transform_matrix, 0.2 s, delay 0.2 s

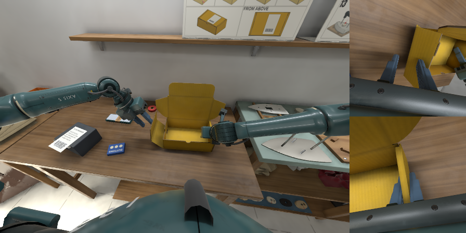R 501 -106 26, 62 4 -78, 6 -100 -1, 9. L 460 188 102, 13 -44 -89, 6 -89 45, 36. Base. Head 8 42. Camera 110 12 473, 74 10 -67, 14 -99 0
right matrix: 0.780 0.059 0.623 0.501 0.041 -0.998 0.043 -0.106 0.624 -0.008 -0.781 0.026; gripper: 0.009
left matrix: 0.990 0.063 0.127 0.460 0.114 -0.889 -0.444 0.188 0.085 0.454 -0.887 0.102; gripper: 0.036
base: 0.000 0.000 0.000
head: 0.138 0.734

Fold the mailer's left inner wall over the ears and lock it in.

right matrix: 0.774 0.064 0.630 0.501 0.042 -0.998 0.048 -0.107 0.631 -0.011 -0.775 0.013; gripper: 0.000
left matrix: 0.987 0.061 0.145 0.466 0.127 -0.857 -0.499 0.148 0.094 0.511 -0.854 0.106; gripper: 0.059
